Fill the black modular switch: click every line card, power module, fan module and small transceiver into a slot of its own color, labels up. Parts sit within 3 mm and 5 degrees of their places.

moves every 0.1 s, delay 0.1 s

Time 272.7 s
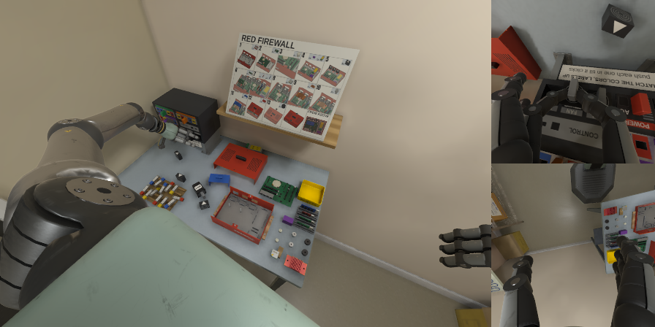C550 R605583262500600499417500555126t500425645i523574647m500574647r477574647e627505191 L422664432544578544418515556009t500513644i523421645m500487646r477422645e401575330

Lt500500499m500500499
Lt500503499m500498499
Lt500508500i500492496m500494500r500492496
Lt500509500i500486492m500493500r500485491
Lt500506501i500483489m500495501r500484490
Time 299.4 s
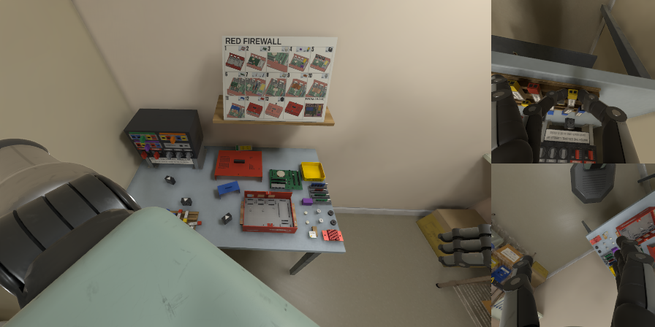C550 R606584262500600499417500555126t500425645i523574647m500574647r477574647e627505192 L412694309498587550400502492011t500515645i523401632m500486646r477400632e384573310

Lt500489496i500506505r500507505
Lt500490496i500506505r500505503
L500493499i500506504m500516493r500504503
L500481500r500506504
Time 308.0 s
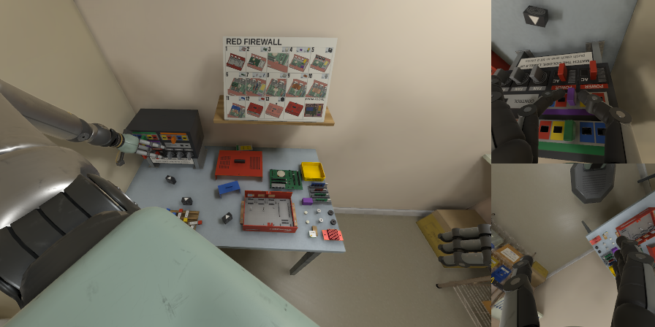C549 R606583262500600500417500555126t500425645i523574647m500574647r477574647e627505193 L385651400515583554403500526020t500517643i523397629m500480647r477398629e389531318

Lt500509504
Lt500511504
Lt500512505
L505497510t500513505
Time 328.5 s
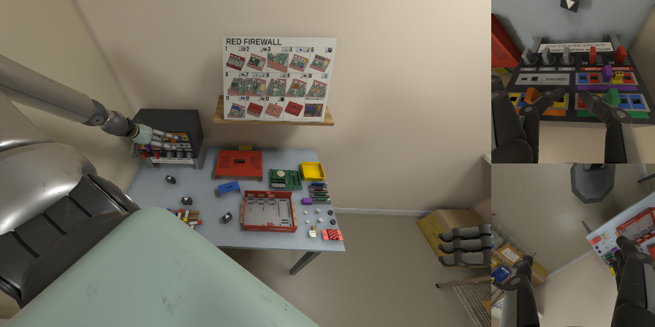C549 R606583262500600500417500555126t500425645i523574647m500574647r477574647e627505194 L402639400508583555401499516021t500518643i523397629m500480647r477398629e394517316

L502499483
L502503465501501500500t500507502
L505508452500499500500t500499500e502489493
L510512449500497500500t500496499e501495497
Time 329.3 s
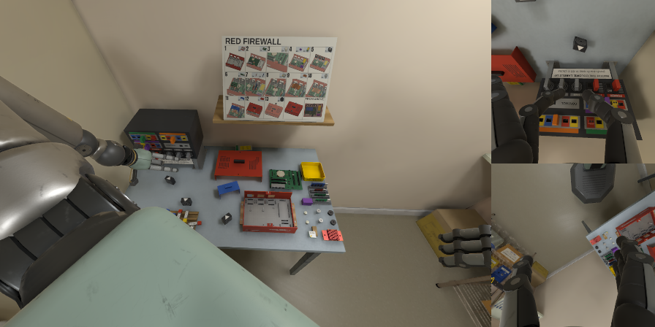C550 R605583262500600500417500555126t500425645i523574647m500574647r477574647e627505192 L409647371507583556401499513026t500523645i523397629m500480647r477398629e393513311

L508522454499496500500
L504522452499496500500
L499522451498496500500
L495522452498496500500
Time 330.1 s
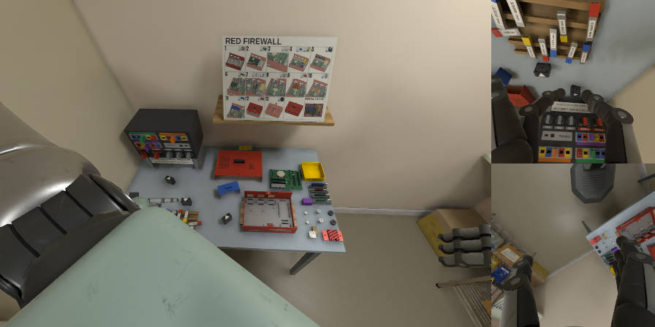C550 R606584262500600499417500555126t500425645i523574647m500574647r477574647e627505192 L408668328500586552400500499025t500523645i523397629m500480647r477398629e385540314

L487525462499497500500
L491529473499498501500
L495530484
L499526494
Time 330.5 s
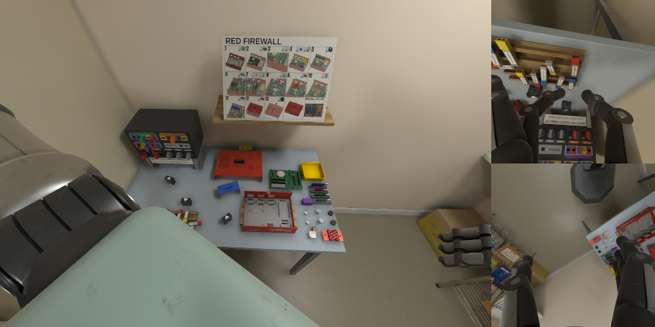C550 R606584262500600499417500555126t500425645i523574647m500574647r477574647e627505192 L404678315497586550400500495025t500523645i523397629m500480647r477398629e383553313

L500518499
L500508500
hold
L500499498
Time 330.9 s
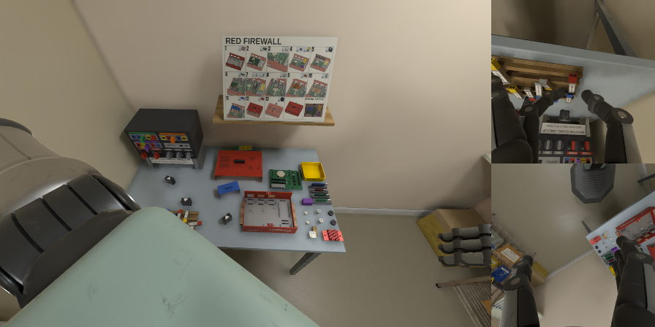C550 R606584262500600499417500555126t500425645i523574647m500574647r477574647e627505192 L403687313497586550400499495025t500523645i523397629m500480647r477398629e383562312

hold
hold
hold
L500503499500502498500
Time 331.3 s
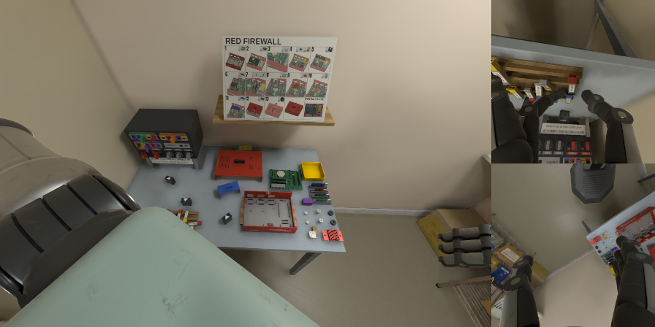C550 R606584262500600499417500555126t500425645i523574647m500574647r477574647e627505192 L403687313497587550400499495025t500523645i523397629m500480647r477398629e383562312

L500506499500505496500
L499508498500505497500
L499509498500503498500
L500510498500502499500
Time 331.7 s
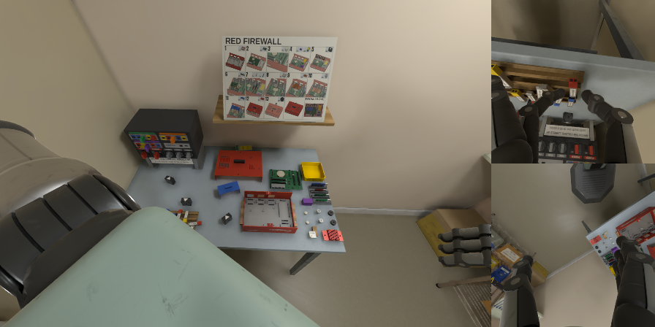C550 R606584262500600499417500555126t500425645i523574647m500574647r477574647e627505192 L403690313503587550400503501025t500523645i523397629m500480647r477398629e383563312

L500510499
L500506499
hold
hold
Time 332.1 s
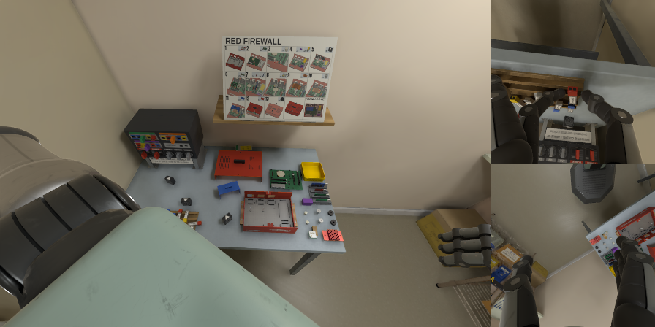C550 R606584262500600499417500555126t500425645i523574647m500574647r477574647e627505192 L403693313504587550400504502025t500523645i523397629m500480647r477398629e383566311

L500500498t500499500m500503499
L500501498t500495500m500506499
hold
Lt500495500m500505500
Lt500495500m500504500
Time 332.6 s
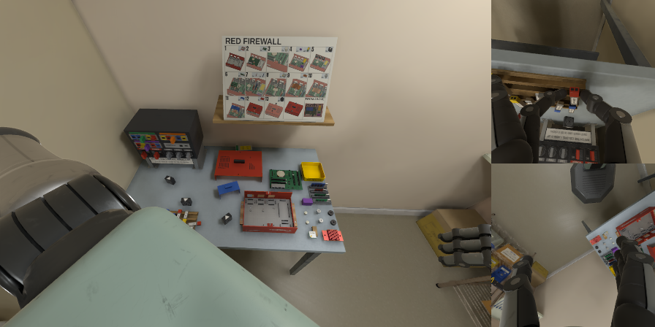C550 R606584262500600499417500555126t500425645i523574647m500574647r477574647e627505192 L403693313504587550400504502019t500520645i523397629m500484646r477398629e383567311

Lt500501500m500504500
Lt500501500m500505500
Lm500505500
Lm500505500
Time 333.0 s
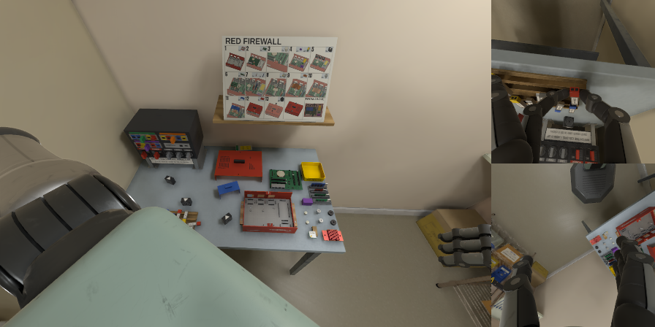C550 R606584262500600499417500555126t500425645i523574647m500574647r477574647e627505192 L403693313504587550400504502015t500520645i523397629m500487647r477398629e383567311

Lm500505500
Lm500505500
Lm500506500
hold
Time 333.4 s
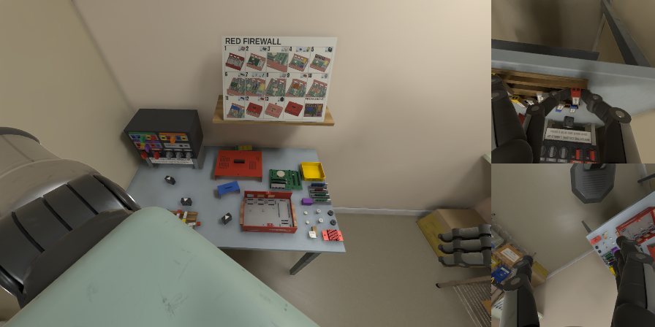C550 R606584262500600499417500555126t500425645i523574647m500574647r477574647e627505192 L403693313504586550400504502014t500521646i523397629m500490647r477398629e383567312

L499499499t500496499m500504498
L498489500t500492497i500503502m500508496r500503503
L498477503i500506505r500506505
L495470511t500495498i500506505m500504498r500506505
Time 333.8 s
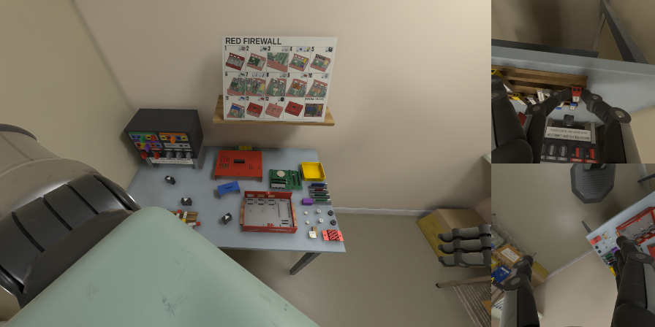C550 R606584262500600499417500555126t500425645i523574647m500574647r477574647e627505192 L403690313504587550400504502011t500520645i523399631m500491647r477399630e383565312

L491468521t500496499i500506505r500506505
L487472531i500506504m500505498r500506505
L484476538i500503502r500506504
L482478542i500502501r500503502
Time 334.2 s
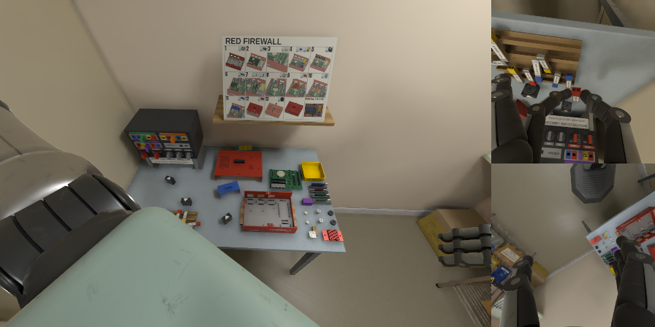C550 R606584262500600499417500555126t500425645i523574647m500574647r477574647e627505192 L398678324504587550400504502012t500520645i523407637m500491647r477406636e384548314

L481479543i500502501
L481479542r500501500
L481477543
L481477542
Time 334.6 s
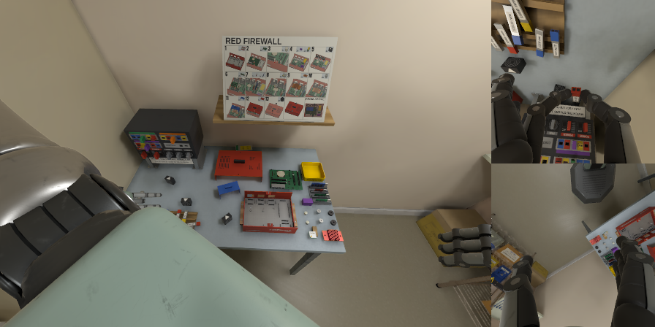C550 R606584262500600499417500555126t500425645i523574647m500574647r477574647e627505192 L390669343504587550400504502012t500520645i523409638m500491647r477409638e387532314

L481478542500501500500
L482478542
L482478543
L481478543
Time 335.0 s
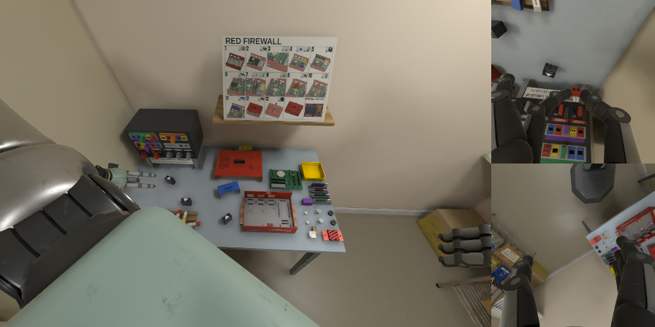C550 R606584262500600499417500555126t500425645i523574647m500574647r477574647e627505191 L382660362505587550400504503012t500520645i523409638m500491647r477410638e390523313

L482478542
L485481540
L488485538501500500500
L494491530
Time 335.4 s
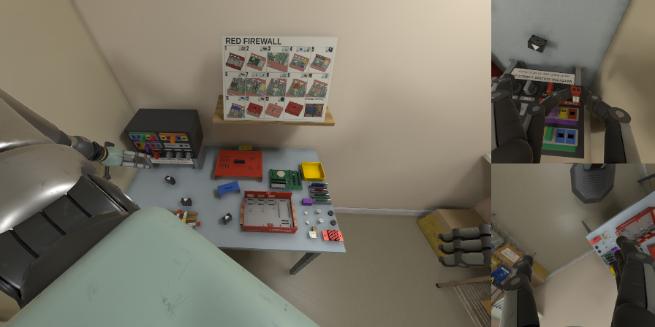C550 R606584262500600499417500555126t500425645i523574647m500574647r477574647e627505191 L375651381505587550400504503012t500520645i523409638m500491647r477410638e391521313

L499496522
L501498512
L501499503
hold
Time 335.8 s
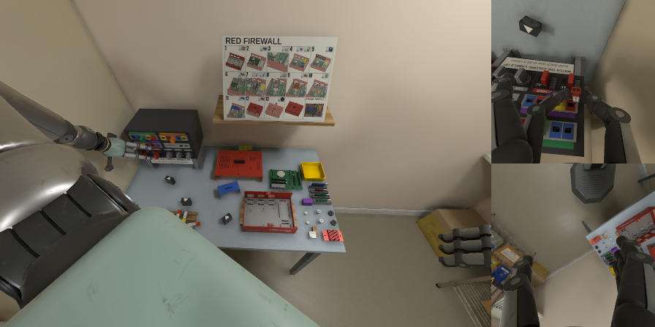C550 R606584262500600499417500555126t500425645i523574647m500574647r477574647e627505191 L374650389505586550400504503012t500520645i523409638m500491647r477410638e390524314

hold
L501499499501502499500
L501499500503503499500
L501499500504503498500
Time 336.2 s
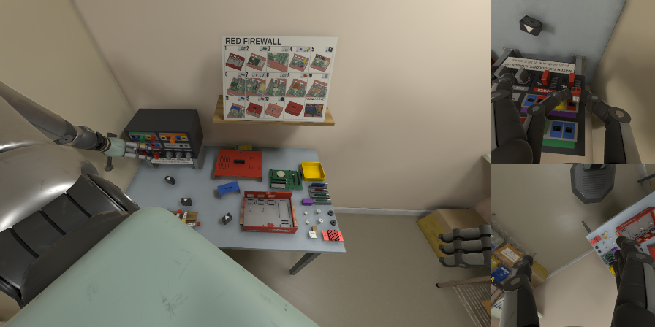C550 R606584262500600499417500555126t500425645i523574647m500574647r477574647e627505191 L374650390507585552400505505012t500520645i523409638m500491647r477410638e390525314

L502499500505504498500
L502499501505504498500
L501499500504503498500
L501499500503503498500
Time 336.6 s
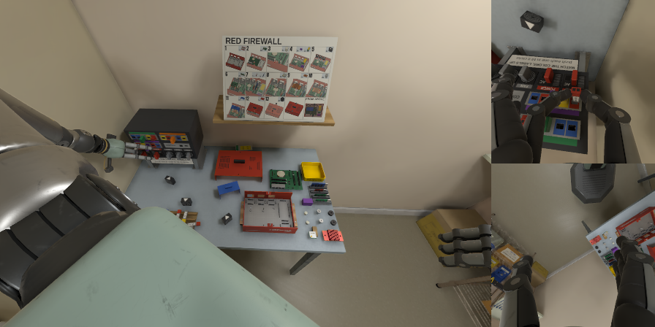C550 R606583262500600499417500555126t500425645i523574647m500574647r477574647e627505191 L375650391512582556401507510012t500520645i523409638m500491647r477410638e389527313

L501499500503502499500
hold
L501499499501501500500
hold
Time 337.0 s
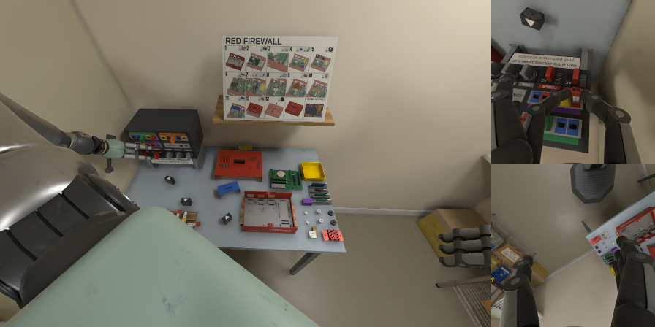C550 R606584262500600499417500555126t500425645i523574647m500574647r477574647e627505191 L375650391514580558401508513012t500520645i523409638m500491647r477410638e388528313

L500499498
hold
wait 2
L500499499502500499500
L500499499503499498500
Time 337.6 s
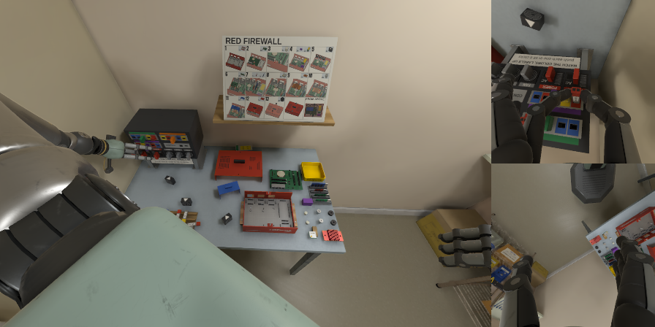C550 R606584262500600499417500555126t500425645i523574647m500574647r477574647e627505191 L375650391515580559401508513012t500520645i523409638m500491647r477410638e388529313

L500499499504499498500
L500499499503500499500
L500499499502500499500
L500498501502500499500
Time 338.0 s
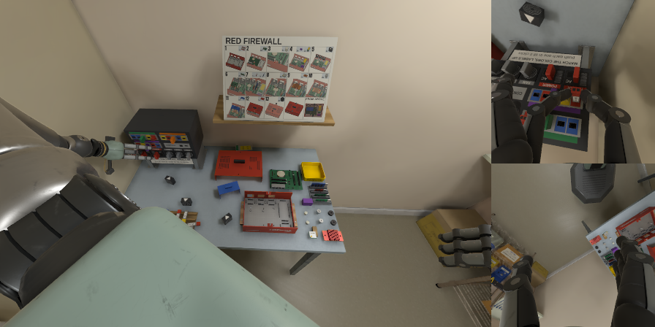C550 R606583262500600499417500555126t500425645i523574647m500574647r477574647e627505191 L375651391516577562401510513012t500520645i523409638m500491647r477410638e387530313

L501499503
L501499503
hold
Lm500507497
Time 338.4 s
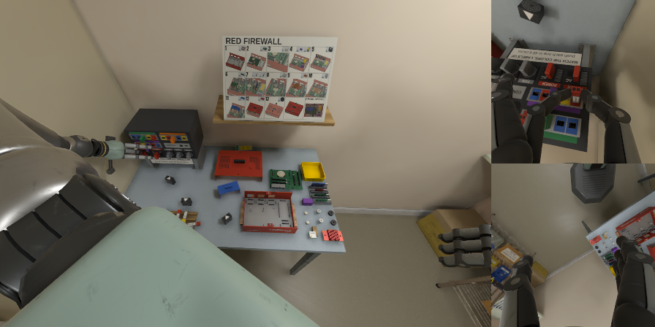C550 R606584262500600499417500555126t500425645i523574647m500574647r477574647e627505191 L375651393517576563401511513012t500520645i523409638m500491647r477410638e387531313

Lt500496499i500501501m500508497r500501501
Lt500495499i500503502r500502502
Lt500494498i500505503m500510496r500504503
L500498497i500507504r500506504
L500498494i500506504r500506503
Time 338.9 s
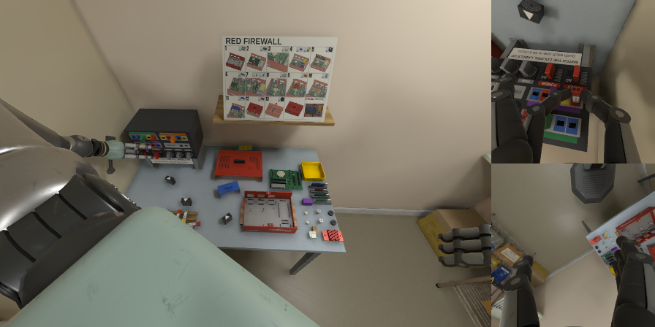C550 R606584262500600499417500555126t500425645i523574647m500574647r477574647e627505192 L375651393517576563401511513011t500519645i523412640m500491647r477411639e387531313

L500499493t500495498i500505503m500508496
L500499494t500497499i500501500m500506498r500501500
Li500496498r500496498
Li500494496r500494497
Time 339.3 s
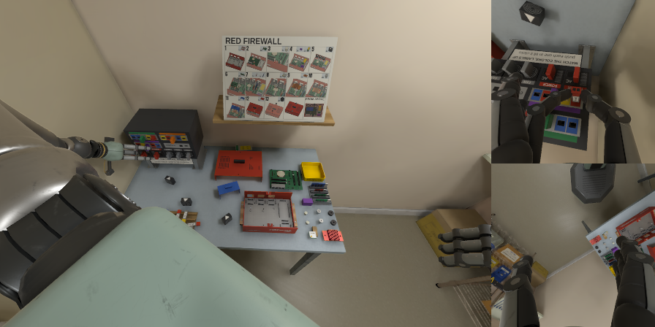C550 R606584262500600499417500555126t500425645i523574647m500574647r477574647e627505191 L375651391517576563401511513011t500520645i523418643m500491646r477417642e387531313

L501498498i500494497
hold
Li500497498r500498498
hold
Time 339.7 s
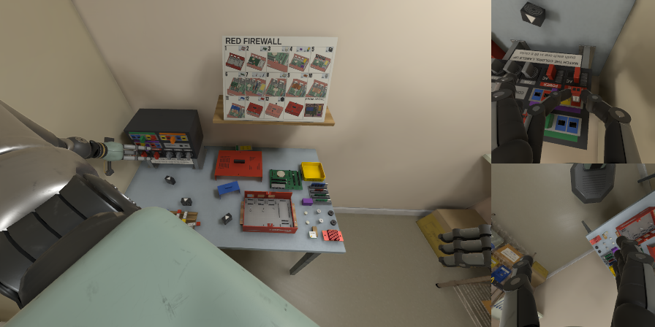C550 R606584262500600499417500555126t500425645i523574647m500574647r477574647e627505191 L375651390517576563401511513011t500520645i523411639m500491647r477411640e387531313

L500499499
L500499500
L500499502
L501499503
L501499503
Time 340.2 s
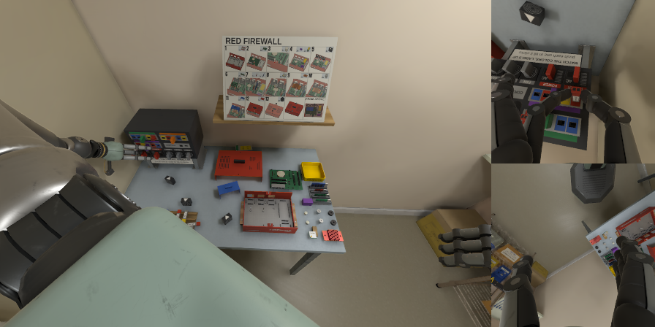C550 R606584262500600499417500555126t500425645i523574647m500574647r477574647e627505191 L375651391517576563401510513011t500520645i523410638m500491647r477410638e387531313

L500499503
L500499502
L500498501
hold
